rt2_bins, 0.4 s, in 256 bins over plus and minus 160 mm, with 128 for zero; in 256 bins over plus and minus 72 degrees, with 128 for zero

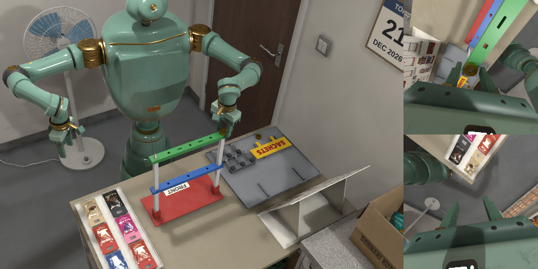R 399 -411 352, 1 0 -100, 87 -49 0, 55. L 520 175 400, 0 0 -100, -89 -46 0, 41. Base. Camera 1577 -382 1543, -65 29 -70, 34 94 7

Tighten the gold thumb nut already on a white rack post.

0 128 128 128 128 128 128 128 129 128 128 127 128 213 159 128 128 128
